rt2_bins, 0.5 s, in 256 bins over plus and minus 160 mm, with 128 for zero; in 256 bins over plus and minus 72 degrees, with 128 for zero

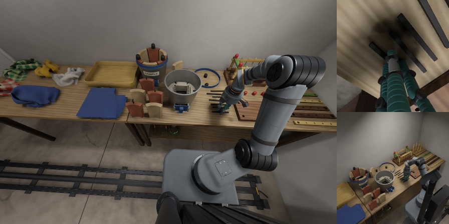R 464 -171 15, 0 -1 -100, 100 0 0, 23. Base. Camera 9 173 674, 54 3 -84, 6 -100 0

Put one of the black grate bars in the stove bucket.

0 128 128 128 128 128 128 255 128 128 128
